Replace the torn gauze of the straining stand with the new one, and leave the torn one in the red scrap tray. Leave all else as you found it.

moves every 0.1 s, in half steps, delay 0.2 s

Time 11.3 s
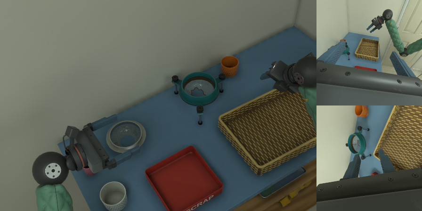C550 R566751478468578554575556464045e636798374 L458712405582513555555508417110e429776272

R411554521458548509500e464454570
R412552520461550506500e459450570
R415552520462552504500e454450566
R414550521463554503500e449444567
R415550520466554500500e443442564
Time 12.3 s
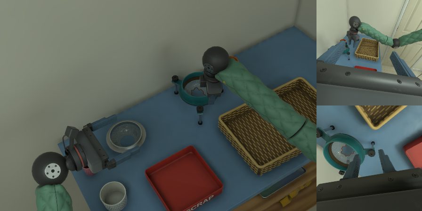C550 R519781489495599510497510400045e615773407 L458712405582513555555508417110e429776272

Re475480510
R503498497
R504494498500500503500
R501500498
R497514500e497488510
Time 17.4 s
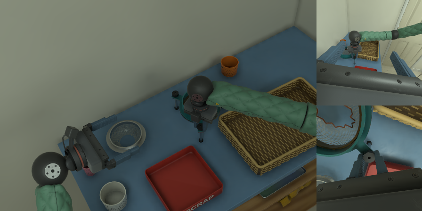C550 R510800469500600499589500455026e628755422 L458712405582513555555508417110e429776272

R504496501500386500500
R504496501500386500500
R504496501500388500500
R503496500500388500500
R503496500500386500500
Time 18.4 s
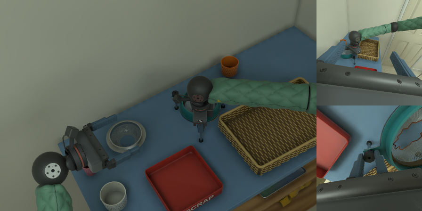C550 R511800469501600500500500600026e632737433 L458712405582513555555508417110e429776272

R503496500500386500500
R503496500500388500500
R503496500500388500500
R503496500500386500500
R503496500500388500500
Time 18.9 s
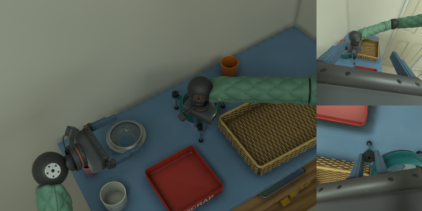C550 R511800470500600501414500552026e632729436 L458712405582513555555508417110e429776272

R503496500500388500500
R503496500500394500500e483490504
R503496500500434500500
R503496500500474500500
hold
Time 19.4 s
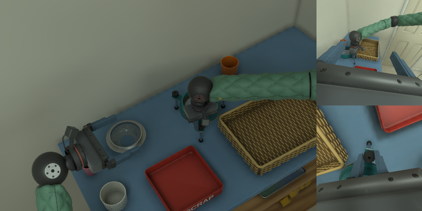C550 R511800470500600501409500459026e633723438 L458712405582513555555508417110e429776272

hold
R503496500500502500510
hold
hold
hold
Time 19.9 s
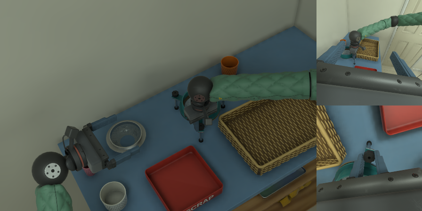C550 R511800470500600501411500455034e633722438 L458712405582513555555508417110e429776272

R503498497500508500500
R503498497500546500500
R503498497500588500500
R503496500500608500500
R503498500500614500500
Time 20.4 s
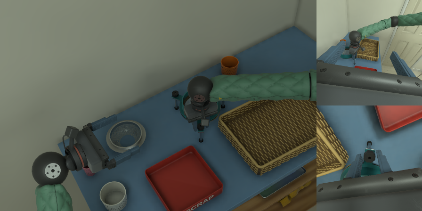C550 R511800469500600501403500476036e633723438 L458712405582513555555508417110e429776272

R503498500500616500500
R503498500500616500500
R504496498500614500500
R503498497500616500500
R501496498502616501500
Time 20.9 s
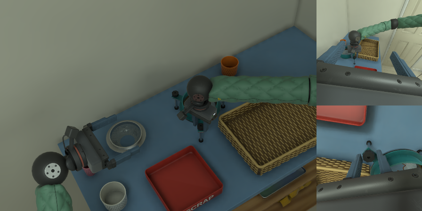C550 R511800470501600500429500571036e632729436 L458712405582513555555508417110e429776272

R501498498502614501500e485538484
R504498498500616500500
R504498498500616500500
R501496498500616500500
R501498498500614500500
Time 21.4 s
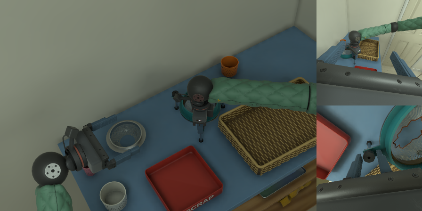C550 R511800470501600500526500597036e632737433 L458712405582513555555508417110e429776272

R503498500500616500500
R504498498501614498500e478540479
R501498498500614500500
R501498498500616500500
R503498500500616500500
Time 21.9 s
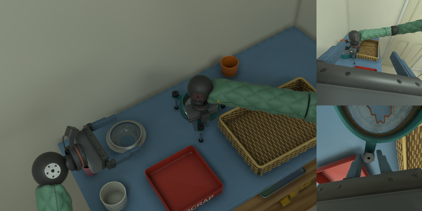C550 R511800469500600499596500527036e631745428 L458712405582513555555508417110e429776272

R504498498500614500500
R503498497500614500500
R501496498501614498500e468542470
R501498498501614498500
R501498498500616500500
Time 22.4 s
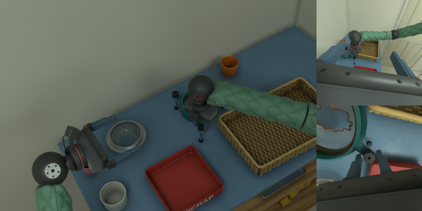C550 R511800469499600499572500430036e629755422 L458712405582513555555508417110e429776272

R503498500500614500500
R503498500500608500500
R503498500500568500500
R503498500500528500500
hold
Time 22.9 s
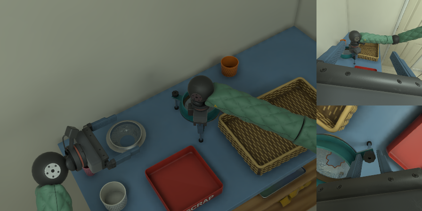C550 R511800470499600500481500402036e623766414 L458712405582513555555508417110e429776272

R504498498500500500464
hold
R501496498
R501496498
hold
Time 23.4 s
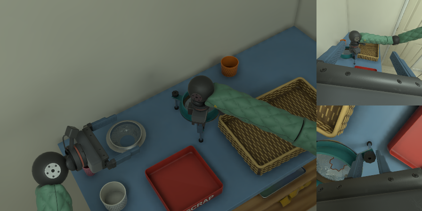C550 R511800469499600500476500403026e622768413 L458712405582513555555508417110e429776272

hold
R503496500500492500500
R501496498500452500500
R501496498502410501500
R501496498502388501500
R503496500500386500500
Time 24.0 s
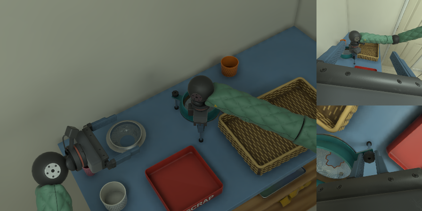C550 R511800469499600499498499400026e623766414 L458712405582513555555508417110e429776272

R503496500500384500500e502460528
R503496500502386501500
R503496500502384501500
R504496498502386501500
R504496498502384501500
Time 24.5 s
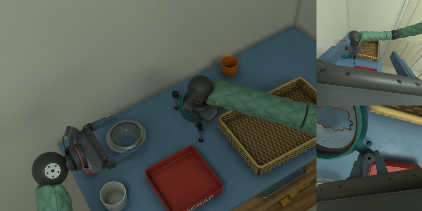C550 R511800470500600499585500447026e628755422 L458712405582513555555508417110e429776272

R503496500502386501500
R503496500500384500500
R503496500500384500500
R503496500500386500500
R503496500500384500500e491474513
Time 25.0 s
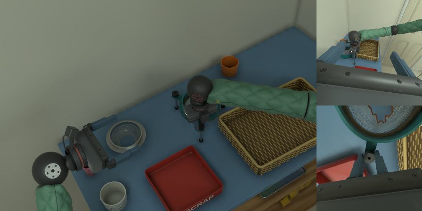C550 R511800469501600499588500547026e631745429 L458712405582513555555508417110e429776272

R504496498500386500500
R503496500499386502500
R503496500499384502500
R504496501500386500500
R504496501500384500500
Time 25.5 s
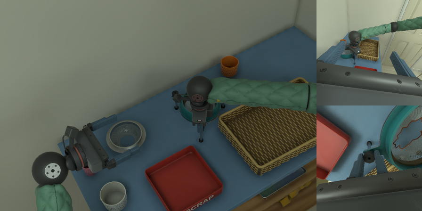C550 R511800469501600500504500600026e632736433 L458712405582513555555508417110e429776272

R504496501500384500500
R503496500500386500500
R504496501500384500500
R503496500500384500500
R504496501500386500500
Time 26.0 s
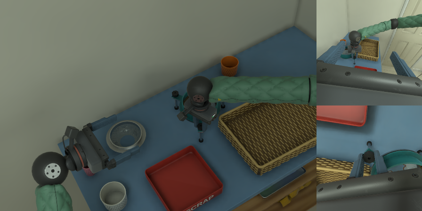C550 R511800469500600501416500554026e632729436 L458712405582513555555508417110e429776272

R502496501500382500500
R502496501500392500500
R502496501500430500500
R502496501500474500500
hold
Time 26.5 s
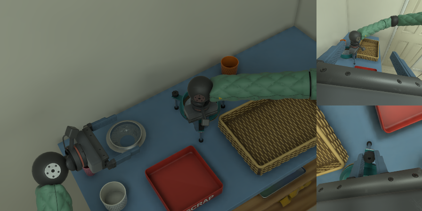C550 R511800469500600500409500459026e632722439 L458712405582513555555508417110e429776272

hold
R503496500500500500500
hold
hold
hold
R504496498500500500500
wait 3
R503496500500500500511
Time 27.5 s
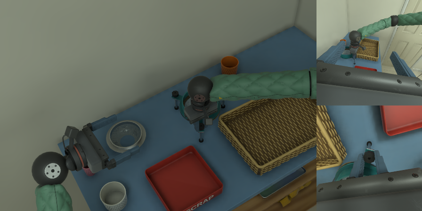C550 R511800469500600500411500454026e633721439 L458712405582513555555508417110e429776272

hold
hold
hold
hold
R501498498500530500500e487526491
R500496500500572500500
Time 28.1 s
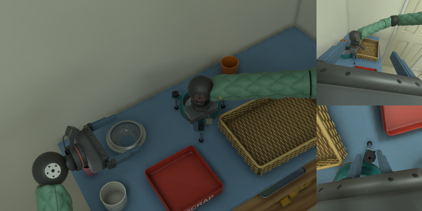C550 R511800469500600500411500454037e633721439 L458712405582513555555508417110e429776272

R501498498500602500500
R503496500502610501500
R504500498500614500500
R503498500500614500500
R503496500500618500500e483536486
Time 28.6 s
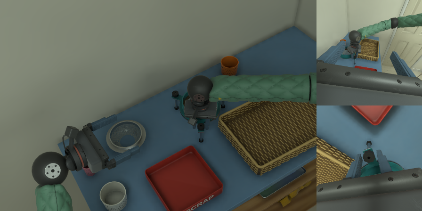C550 R511800469500600500403500525037e633727437 L458712405582513555555508417110e429776272

R504498498500616500500
R504498498500618500500
R501498498501616498500
R501496498501614498500
R501498498500616500500
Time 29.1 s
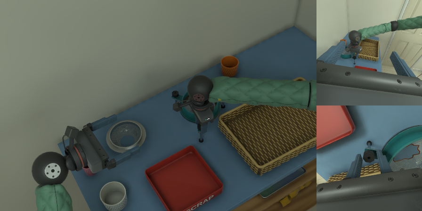C550 R511800470500600500474500597037e633734434 L458712405582513555555508417110e429776272

R503498500502614501500e482540482
R504498498500616500500
R503496497500614500500
R501496498500616500500
R501498498501614498500
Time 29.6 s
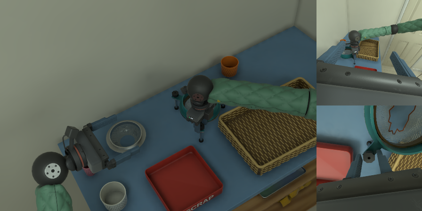C550 R511800470500600499571500571037e632743430 L458712405582513555555508417110e429777272

R501498498501616498500
R503498500500616500500e475542474
R503498500500616500500
R503498497500616500500
R501496498501618498500
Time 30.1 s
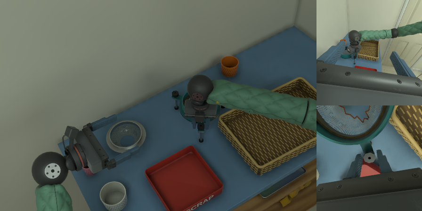C550 R511799470500600499597500476037e629752425 L458712405582513555555508417110e429777272

R503498500501616498500
R501498498500616500500
R503498500500614500500e465544465
R503498500500616500500
R504498498501588498500
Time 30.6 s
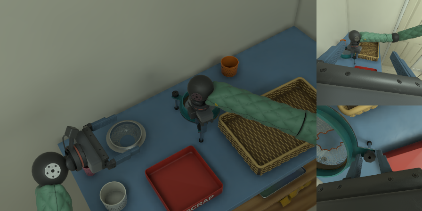C550 R511799470499600499527499404037e625762417 L458712405582513555555508417110e429776272

R503498500501546498500
R503498500
hold
R501496498502498501464
hold
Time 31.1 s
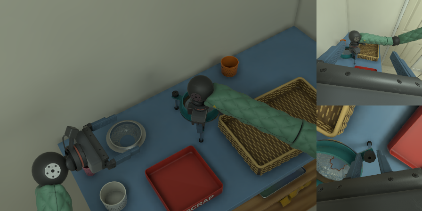C550 R511800470500600500476500403037e621769411 L458712405582513555555508417110e429777272

hold
hold
R504496498500476500500
R504496498500432500500
R503496500500398500500
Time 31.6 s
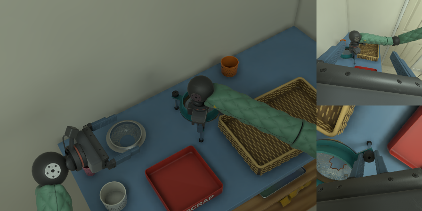C550 R511800470500600500478500402025e621769411 L458712405582513555555508417110e429777272

R503496500500386500500
R503496500500386500500
R503496500500386500500e502460528
R504496501500386500500
R504496501500382500500
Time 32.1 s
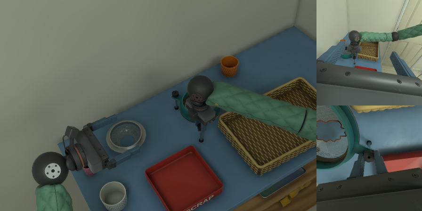C550 R510800469500600499564500423024e626760419 L458712405582513555555508417110e429777272

R503496503500384500500
R503496503500386500500
R503496503502386501500
R503496503502384501500
R503496503502382501500
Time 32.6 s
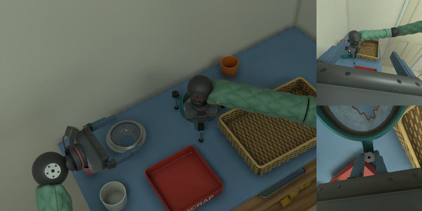C550 R511800469500600499599500516024e630749426 L458712405582513555555508417110e429776272

R502496501502382501500e491472516
R502496501502386501500
R502496501502384501500
R500496500500384503500
R500496500499382502500
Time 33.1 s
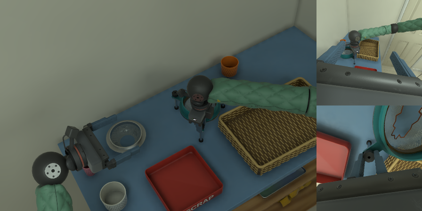C550 R511799469501600500536500593024e632740431 L458712405582513555555508417110e429777272

R500496500500382500500
R501496498500382500500
R501496498499386502500
R501496498499386502500
R503496497500386500500
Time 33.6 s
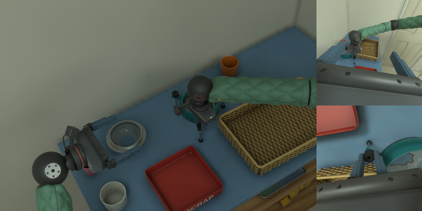C550 R511799470501600501436500577024e632732435 L458712405582513555555508417110e429777272

R503496497500384500500
R503496497500384500500
R503496497500386500500
R503496497500410500500
R503496497500454500500
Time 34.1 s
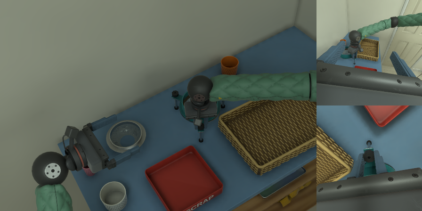C550 R511799470500600501401500484024e633724438 L458712405582513555555508417110e429777272

hold
hold
R503496497500500500512
hold
hold
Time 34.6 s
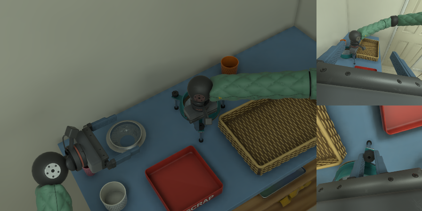C550 R511799470500600501411500455024e633722439 L458712405582513555555508417110e429777272

hold
R503498500499508502500e485514495
R503498500499546502500e485524493
R504498498500590500500
R503496500500612500500
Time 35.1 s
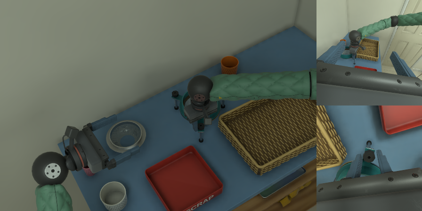C550 R511799470499600500409500459036e633722439 L458712405582513555555508417110e429777272

R503496500500616500500
R503498500500616500500
R503498500500614500500
R504498498500614500500
R503498497500614500500
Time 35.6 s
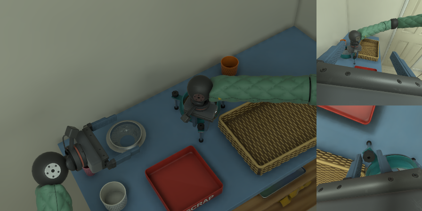C550 R511799470500600500417500555036e633728436 L458712405582513555555508417110e429777272

R501496498500614500500
R501498498500614500500e482538482
R503496500500616500500
R503500497500618500500
R503498500501616498500
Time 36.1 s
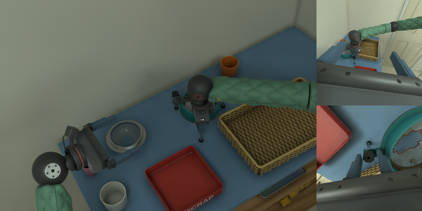C550 R511799470501600500504500600036e632735433 L458712405582513555555508417110e429777272

R504498498501614498500
R503496500500616500500
R501498498500614500500
R501498498500614500500e477542478
R503498497501614498500
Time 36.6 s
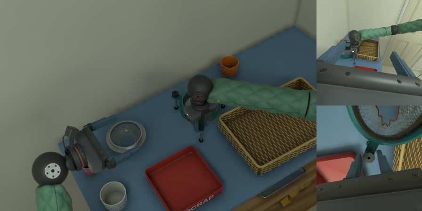C550 R511799470500600499589500546036e631744429 L458712405582513555555508417110e429776272

R504498498501616498500
R503496500500616500500
R501498498500614500500
R501496498500608500500e469540471
R503498500501570498500
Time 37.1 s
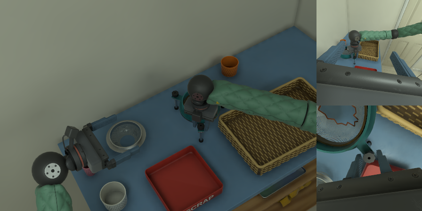C550 R511799469500600499585500447036e629754423 L458712405582513555555508417110e429777272

hold
R503496500502504501500
R503496500502500501464
R503496500500500500500
hold
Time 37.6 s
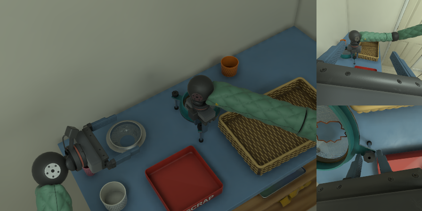C550 R511799469499600500556500417036e627760419 L458712405582513555555508417110e429777272

hold
R503498500500492500500
R503498500500454500500
R503496500500412500500
R503496500500390500500
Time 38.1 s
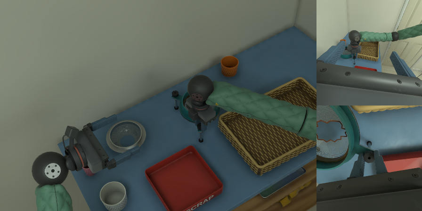C550 R511799469500600500561500420024e627760419 L458712405582513555555508417110e429777272

R503496500500382500500
R504496498500384500500
R504496498500384500500
R504496498500384500500
R504496498500384500500e491470516
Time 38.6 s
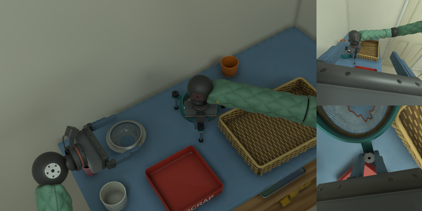C550 R511799470500600499600500507024e630749426 L458712405582513555555508417110e429777272

R504496498500384500500
R503496500500386500500
R503496500500386500500
R503496500500386500500
R503496500500386500500
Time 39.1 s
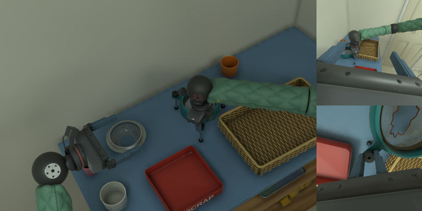C550 R511799469501600500544500590024e632740431 L458712405582513555555508417110e429776272

R503496500500384500500
R503496500500384500500
R503496500500384500500
R503498500500386500500
R503496500500386500500e486484507
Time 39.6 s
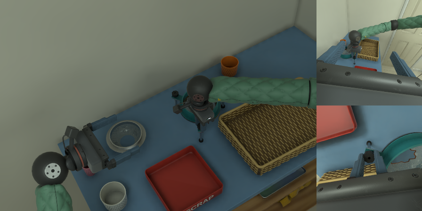C550 R511799469501600501444500583024e632732435 L458712405582513555555508417110e429776272

R503496500500386500500
R503498500500386500500
R503496500500386500500
R503496500500392500500
R503488500500430500500
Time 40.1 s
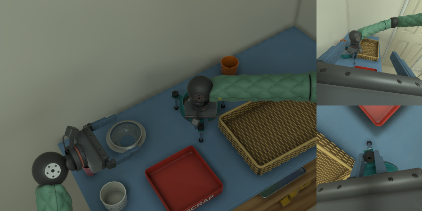C550 R511799469500600501400500494024e633725438 L458712405582513555555508417110e429777272

R503480500
R503478500
R503482500
R501488498
hold
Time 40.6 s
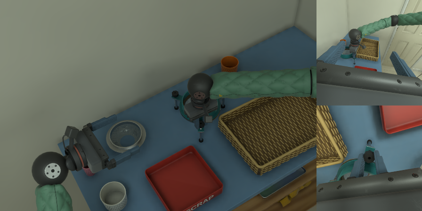C550 R511796470500600501411500455024e633721439 L458712405582513555555508417110e429777272

hold
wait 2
R503496497
R505494497
hold
hold
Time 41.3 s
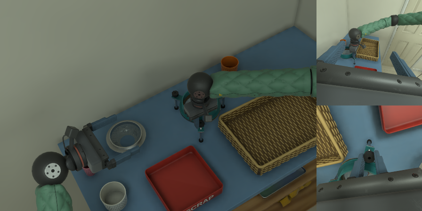C550 R511795469500600501411500455024e633720439 L458712405582513555555508417110e429777272

hold
R504482495500524500500
R506472492500550500500
R513476482500574500500
R523494470499586502500
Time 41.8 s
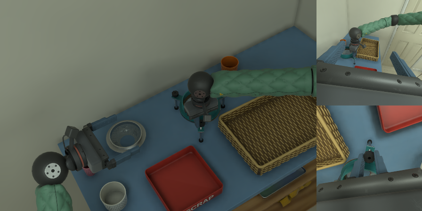C550 R511793469500600501406500465024e634720439 L458712405582513555555508417110e429777272

R532514459499592502500
R536530452500594500500
R536536449500594500500
R534536450500592500500e524554475
R533540455500596500500
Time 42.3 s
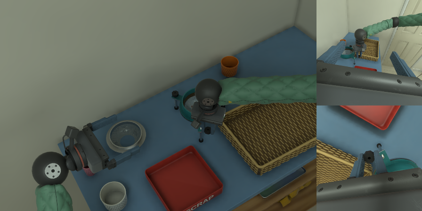C550 R517796460500600501409500541024e641725437 L458712405582513555555508417110e429777272

R529546459500596500500
R524548468500594500500
R519552474500592500500
R513552482500584500500
R508550488500576500500
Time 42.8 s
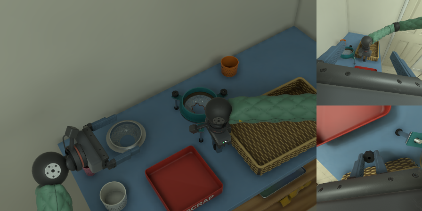C550 R524808450500600500472500596024e649738430 L458712405582513555555508417110e429776272

R505540494500554500500
R503530497502530501500
R503518497502514501500
R501508498500506500520
R501502498
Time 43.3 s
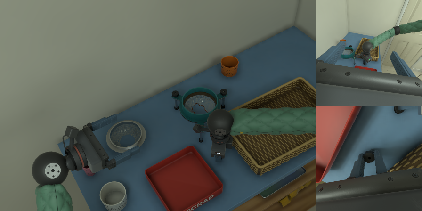C550 R526819448500600500522500598024e650748425 L458712405582513555555508417110e429776272

hold
hold
hold
hold
R503472500500508500500
R502446501500520500500
